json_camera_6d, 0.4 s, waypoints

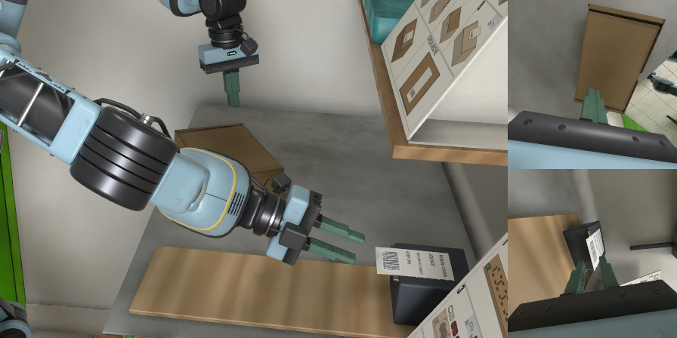R 151 121 1135, 93 36 5, 35 -83 -44, 26. L -42 -143 1511, 9 88 47, -94 23 -26, 0. Base. Camera 694, 4 -90 -43
{"right": {"position": [0.151, 0.121, 1.135], "rotation": [0.116, -0.425, 0.898, 0.347, -0.830, -0.437], "gripper": 0.026}, "left": {"position": [-0.042, -0.143, 1.511], "rotation": [0.332, 0.415, -0.847, -0.939, 0.228, -0.257], "gripper": 0.000}, "base": [0.000, 0.000, 0.000]}

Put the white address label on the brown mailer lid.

{"right": {"position": [0.194, 0.139, 1.135], "rotation": [0.107, -0.426, 0.899, 0.256, -0.862, -0.438], "gripper": 0.026}, "left": {"position": [-0.042, -0.143, 1.511], "rotation": [0.332, 0.415, -0.847, -0.939, 0.229, -0.257], "gripper": 0.000}, "base": [0.000, 0.000, 0.000]}
